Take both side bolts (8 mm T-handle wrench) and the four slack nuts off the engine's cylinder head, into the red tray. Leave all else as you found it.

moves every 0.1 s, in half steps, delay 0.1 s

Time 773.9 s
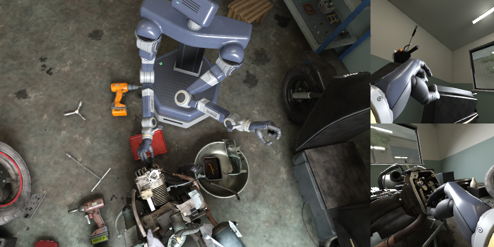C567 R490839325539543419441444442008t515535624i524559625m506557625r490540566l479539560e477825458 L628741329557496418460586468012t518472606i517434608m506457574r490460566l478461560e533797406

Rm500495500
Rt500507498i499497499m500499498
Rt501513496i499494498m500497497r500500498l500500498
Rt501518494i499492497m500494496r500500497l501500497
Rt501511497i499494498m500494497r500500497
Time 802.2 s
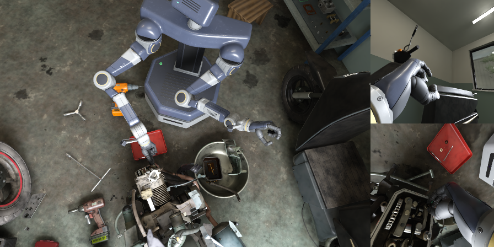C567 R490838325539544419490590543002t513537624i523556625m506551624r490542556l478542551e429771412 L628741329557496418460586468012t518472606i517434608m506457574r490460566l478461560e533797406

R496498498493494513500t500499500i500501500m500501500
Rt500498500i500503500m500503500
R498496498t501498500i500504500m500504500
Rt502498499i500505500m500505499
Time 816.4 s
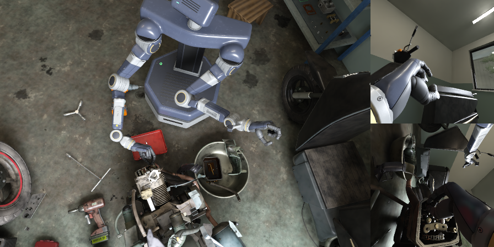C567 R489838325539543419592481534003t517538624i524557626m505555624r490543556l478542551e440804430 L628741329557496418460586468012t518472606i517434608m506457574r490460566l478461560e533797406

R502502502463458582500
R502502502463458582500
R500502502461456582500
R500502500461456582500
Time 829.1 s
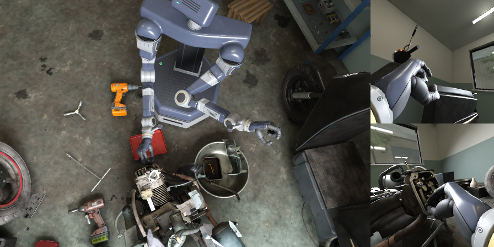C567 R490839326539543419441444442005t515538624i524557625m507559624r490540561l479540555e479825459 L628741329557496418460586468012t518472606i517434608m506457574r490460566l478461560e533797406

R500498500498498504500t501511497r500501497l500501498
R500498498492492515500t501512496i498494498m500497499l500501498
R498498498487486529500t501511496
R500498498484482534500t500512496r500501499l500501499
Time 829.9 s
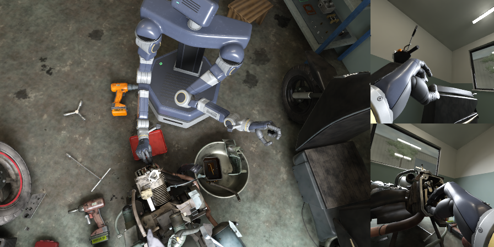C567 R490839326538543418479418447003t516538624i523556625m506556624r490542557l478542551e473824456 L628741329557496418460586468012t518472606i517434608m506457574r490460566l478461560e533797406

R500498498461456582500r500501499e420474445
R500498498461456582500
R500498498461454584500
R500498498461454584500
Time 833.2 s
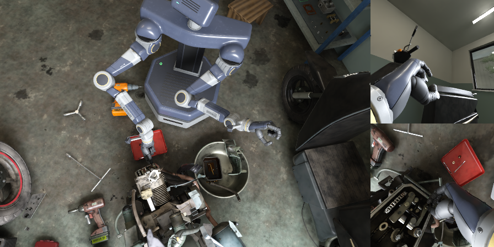C567 R489838326539543419469589532003t514539623i524555625m506559625r490543556l478542551e429771412 L628741329557496418460586468012t518472606i517434608m506457574r490460566l478461560e533797406

hold
hold
R498498500
hold
hold
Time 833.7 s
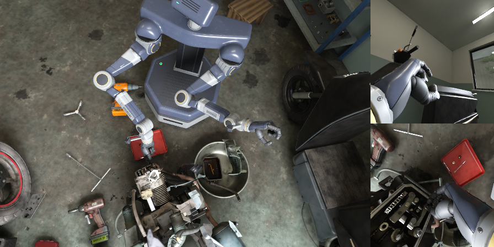C567 R489838326539543419469589532003t514539624i524555625m507559625r490543556l478542551e429771412 L628741329557496418460586468012t518472606i517434608m506457574r490460566l478461560e533797406

hold
R500498504
R497496506
R497494508
R497494510
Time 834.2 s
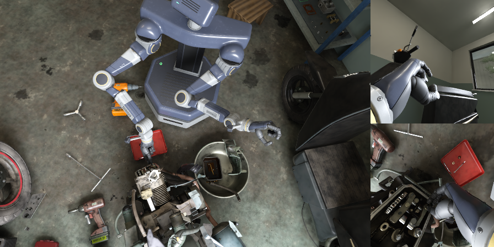C567 R488837327539543419469589532003t514539624i524555625m507559625r490543556l478542551e429770412 L628741329557496418460586468012t518472606i517434608m506457574r490460566l478461560e533797406

R494494513
R492492515502502498500
R495492511510510481500
R495494508519522460500
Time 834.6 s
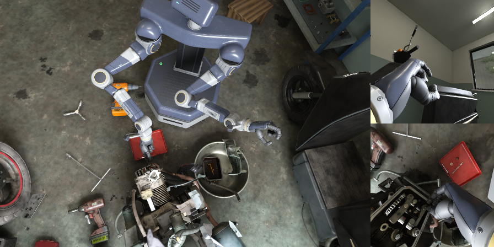C567 R487836330539543419471590534003t514539624i524555625m507559625r490543556l478542551e427770414 L628741329557496418460586468012t518472606i517434608m506457574r490460566l478461560e533797406

R495496508529534437500
R495494510539542420500
R495494511542544414500t503512496m499493497
R495494511540546412500t504513495i499494498
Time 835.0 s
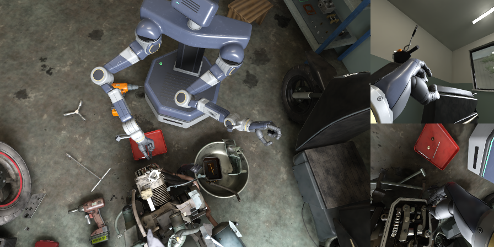C567 R486835331538544419528578555003t514539624i524555625m506559625r490543556l478542551e424777422 L628741329557496418460586468012t518472606i517434608m506457574r490460566l478461560e533797406

R495494511540546412500t504515494i498493497m499492496
R495492511540546412500
R497492512540546412500t501513495i498492497m500492497
R497494512542544414500i498491497
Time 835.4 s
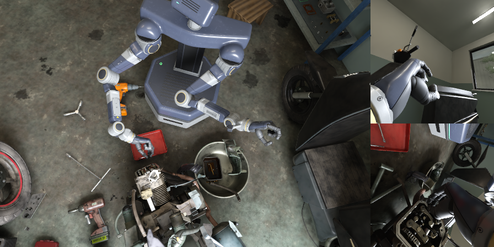C567 R485834334539543418583522551002t515540623i524556625m505559625r490543556l478542551e427793433 L628741329557496418460586468012t518472606i517434608m506457574r490460566l478461560e533797406

R497496512542544414500
R497496512540546414500
R496494514540546414500
R496494514540546414500t502511497i499493498m500494497
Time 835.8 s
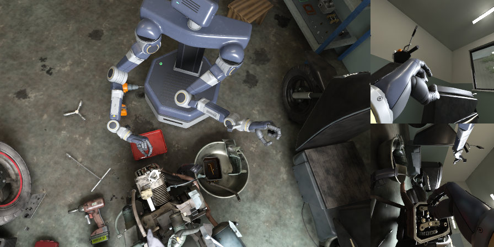C567 R484833336539543419586451515002t514540623i524556625m505559625r490543556l478542551e437807444 L628741329557496418460586468012t518472606i517434608m506457574r490460566l478461560e533797406

R497494512540546414500t503513495i498492497m500493496
R497494512539544416500t502511496i498493498m500494497
R497494510534536429500t502513495i498493497m500493497
R499494506524528448500t503514495i498492497
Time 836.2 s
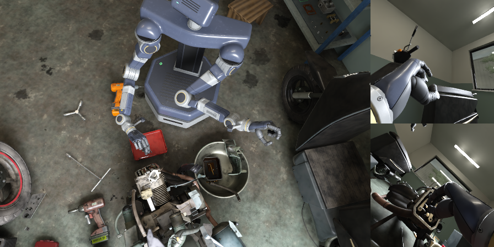C567 R483832339539543419537412472002t514540623i524556626m505559625r490543556l478542551e454819459 L628741329557496418460586468012t518472606i517434608m506457574r490460566l478461560e533797406

R500496504513516473500t502511496i499493497
Rt502508497i499495498m500495497
hold
Rt502509497
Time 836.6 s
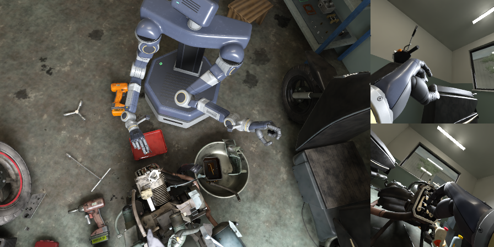C567 R482831339539543419518410461003t514540623i524556625m505559625r490543556l478542551e463823465 L628741329557496418460586468012t518472606i517434608m506457574r490460566l478461560e533797406

hold
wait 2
R502500502
hold
hold
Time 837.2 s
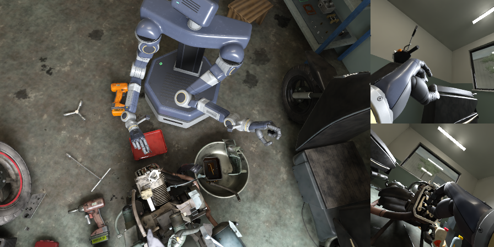C567 R483832339539543419518410461003t514540623i524556625m505559625r490543556l478542551e463823465 L628741329557496418460586468012t518472606i517434608m506457574r490460566l478461560e533797406

hold
R508510505504494502500e498500500
R515522510510490505500
R527536515515484508500
R534548518519480510500
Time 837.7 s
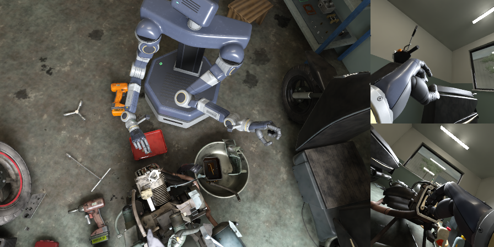C567 R484834341541546422522411459003t514540623i524556625m505559625r490543556l478542551e463823465 L628741329557496418460586468012t518472606i517434608m506457574r490460566l478461560e533797406

R536556522523478513500
R536558524523478515500
R533558528523480515500
R529558529523482515500
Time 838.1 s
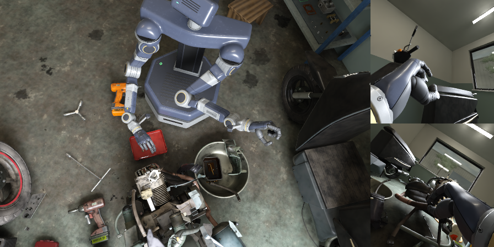C567 R492847346548562437536421450003t514540623i524556625m505559625r490543556l478542551e454820463 L628741329557496418460586468012t518472606i517434608m506457574r490460566l478461560e533797406

R525558529522482517500
R523558529522482519500
R519560530522484521500t502511496i498494498m501495498
R517560532522486521500t502510497
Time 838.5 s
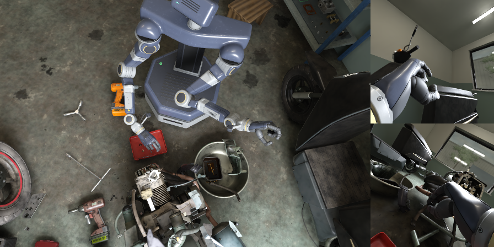C567 R498860353546577455553436444003t514540623i524556625m505559625r490543556l478542551e446816460 L628741329557496418460586468012t518472606i517434608m506457574r490460566l478461560e533797406

R511558531522486521500
R507558531522486523500
R501556528519488524500
R497556528519488526500
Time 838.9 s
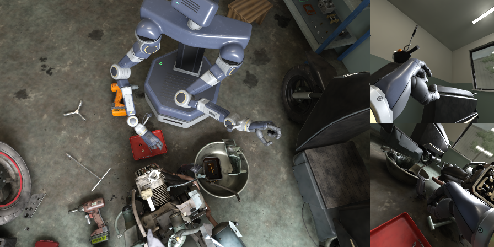C567 R500874360537589474568455441003t514540624i524556625m506559625r490543556l478542551e439811453 L628741329557496418460586468012t518472606i517434608m506457574r490460566l478461560e533797406

R493554527517490526500
R487552525515492528500t503511496e483472454
R477552522513492528500t503510496i499494498
R474554519512492523500
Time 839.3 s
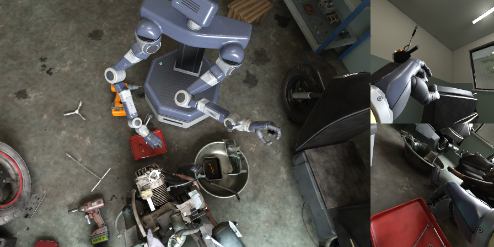C567 R498887367519597489579478443003t514540624i524556625m506559625r490543556l478542551e433804443 L628741329557496418460586468012t518472606i517434608m506457574r490460566l478461560e533797406

R483558510507496513500
R496558504
R502550502
R500536502500500502500
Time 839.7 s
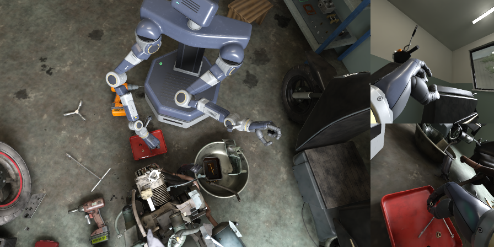C567 R494900369509599495582489444003t515540623i524556625m506559625r490543556l478542551e437806439 L628741329557496418460586468012t518472606i517434608m506457574r490460566l478461560e533797406

R500522502
R500512500
R500506500
Ri498493498
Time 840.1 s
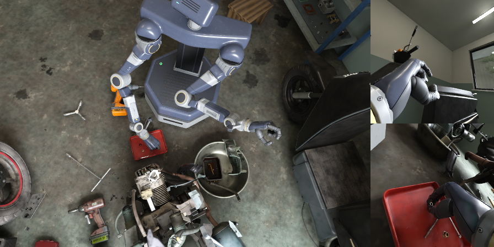C567 R494906369508599495583490444003t515540623i524556625m506559625r490543556l478542551e442809439 L628741329557496418460586468012t518472606i517434608m506457574r490460566l478461560e533797406

Rt502512496i498492497m499493497
Rt502513495i498491496
Rt502511496i498493497m500494497
Rt501504499i499498500m501498500
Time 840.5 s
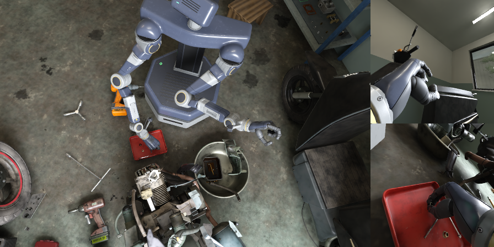C567 R494906369508600495583490444002t515541623i524556625m506559625r490543556l478542551e442810439 L628741329557496418460586468012t518472606i517434608m506457574r490460566l478461560e533797406

Rt500499500i500501501m501501500
Rt500497500i500502500m500502500
Rt500496500i500503499m500503499
Rt500495500i500504499m500504499
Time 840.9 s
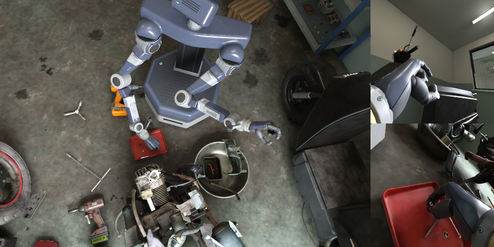C567 R494906369508600495583490444005t515540623i525558626m506561626r490543556l478542551e442810439 L628741329557496418460586468012t518472606i517434608m506457574r490460566l478461560e533797406

Rt500490502i499507500m500505500r500498504l500499504
Rt500488502m500504500r500499504l500499503
R500496500t500487503i499502500m500500501r500498507l501498506
R498480500t500487503m500498500l501499503
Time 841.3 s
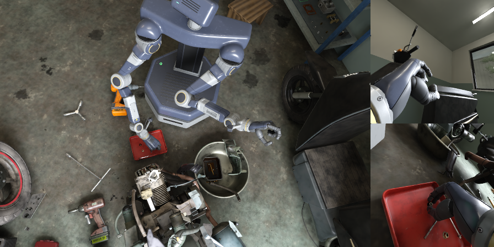C567 R494906369508599494583490444015t515536623i524565626m506566625r490541559l478541554e442810439 L628741329557496418460586468012t518472606i517434608m506457574r490460566l478461560e533797406

R500458500t500490502r500500503l500500503
R504432496498500496500t500499500i500499500r500500502l500500502
R511416493495502491500t500504499r500500502
R515420488490506483500t500505499r500500502
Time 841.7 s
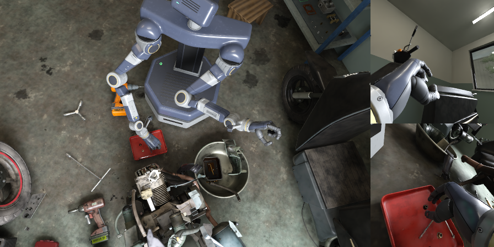C567 R494897369509599494582489444026t515524625i524565625m506565625r490541564l478540558e436804438 L628741329557496418460586468012t518472606i517434608m506457574r490460566l478461560e533797406

R516428482487508474500t500506500i500498500m500498500l501500501
R513428475483508470500t500505499i500497499m500498499e515534562
R505424470479510472500t500502500i500498500m500498500
R500422468479512474500
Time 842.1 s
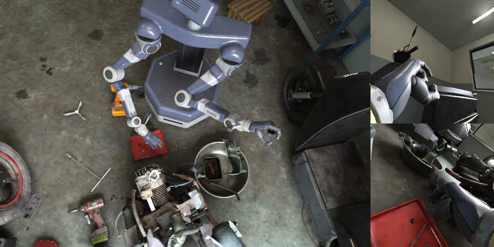C567 R498880365525595484576470442017t515531624i524563625m506563625r490541566l479539559e433805447 L628741329557496418460586468012t518472606i517434608m506457574r490460566l478461560e533797406

R496422465479512474500
R494420463477514475500
R490418463476516477500
R486416462476516479500
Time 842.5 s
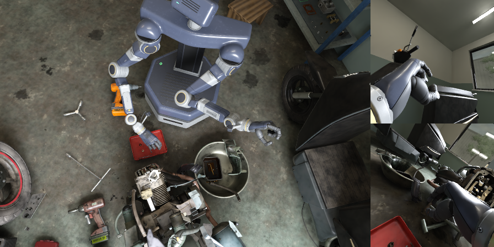C567 R498863356540585465562447443016t515531624i524562626m506562625r490541566l479539559e438811457 L628741329557496418460586468012t518472606i517434608m506457574r490460566l478461560e533797406

R484416462476516479500
R482416462476518479500
R482416462476520481500e545524511
R480418462476520483500
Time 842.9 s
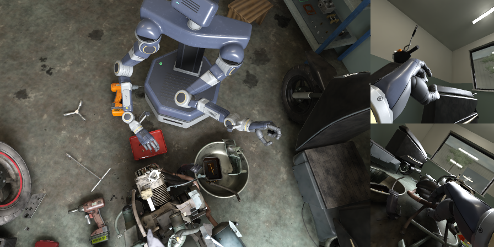C567 R495844347547570446545428447016t515531624i524562626m506562625r490541566l479539559e444815461 L628741329557496418460586468012t518472606i517434608m506457574r490460566l478461560e533797406

R478418463475520485500
R476420465477522485500
R477424469479522486500
R487440474483518488500
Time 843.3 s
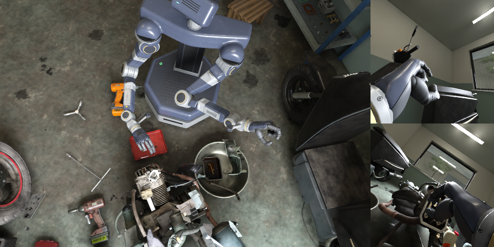C567 R489825338544553428528415455016t515531624i524562626m506562625r490541566l479539559e452819461 L628741329557496418460586468012t518472606i517434608m506457574r490460566l478461560e533797406

R496458479487516491500
R504482484498514486500
R506498487509514477500
R507504487513516473500
